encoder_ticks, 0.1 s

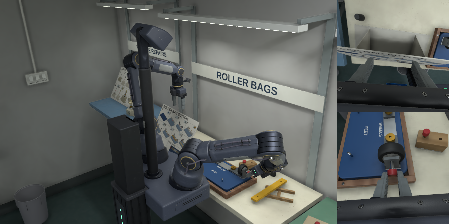R joints 59 52 42 104 -14 45 -106, 412 -223 81, 0 70 -71, 100 0 0, 18. L joints 15 7 3 101 -21 69 -4, 392 346 297, 1 -1 -100, 0 -100 1, 77. Torso joints 589. Base. Camera -689 -1156 1030, 51 77 -38, 82 -57 -6
2723,2635,2524,3233,1892,2565,839,18,2218,2124,2087,3201,1808,2830,1998,77,589,0,0,2048

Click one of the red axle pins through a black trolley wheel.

2706,2638,2522,3247,1893,2544,853,9,2219,2125,2086,3201,1809,2830,1997,77,589,0,0,2048
